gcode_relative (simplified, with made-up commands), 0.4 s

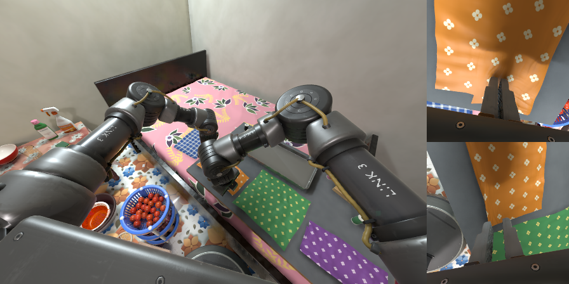R 425 10 814, 29 -17 -94, 81 -48 34, 16. L 570 138 754, 1 0 -100, -87 49 -1, 3. Base. Head 12 47. Camera 127 17 1398, 67 14 -73, 21 -98 0

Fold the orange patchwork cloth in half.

T2 G91 G1 X-15.0 Y13.8 Z2.5 A-0.2 B-0.2 C2.5 S6.1
